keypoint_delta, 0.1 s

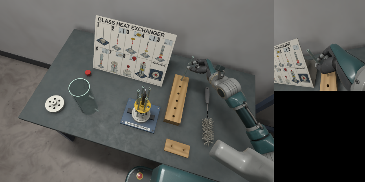R 292 731 521, -77 51 38, 45 0 89, 0, tips 15 36 124, 16 56 125, 6 44 69, -9 40 62, -21 40 55. Base. Camera 918, 4 89 46, 100 -4 0

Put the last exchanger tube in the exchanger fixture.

R500499500t501510496i501490497m500500497r500500497l500500498 B500500500
